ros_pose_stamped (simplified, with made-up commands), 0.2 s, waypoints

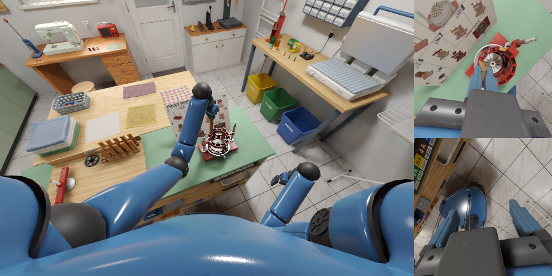R 300 -400 950, 0 0 -100, -34 -94 0, 94. L 621 -20 1138, 27 -20 -94, -59 -81 0, 9. Base. Camera 101 1 1704, 56 1 -83, 1 -100 0
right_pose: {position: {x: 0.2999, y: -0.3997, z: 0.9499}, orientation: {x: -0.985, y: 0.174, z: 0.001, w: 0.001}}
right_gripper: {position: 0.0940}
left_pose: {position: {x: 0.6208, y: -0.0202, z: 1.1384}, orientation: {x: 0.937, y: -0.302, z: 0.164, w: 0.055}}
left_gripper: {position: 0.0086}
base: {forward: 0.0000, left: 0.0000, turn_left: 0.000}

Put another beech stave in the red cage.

right_pose: {position: {x: 0.3000, y: -0.3997, z: 0.9499}, orientation: {x: -0.985, y: 0.174, z: 0.001, w: 0.001}}
left_pose: {position: {x: 0.6219, y: -0.0193, z: 1.1255}, orientation: {x: 0.937, y: -0.302, z: 0.164, w: 0.055}}
left_gripper: {position: 0.0000}
base: {forward: -0.0002, left: 0.0000, turn_left: 0.000}
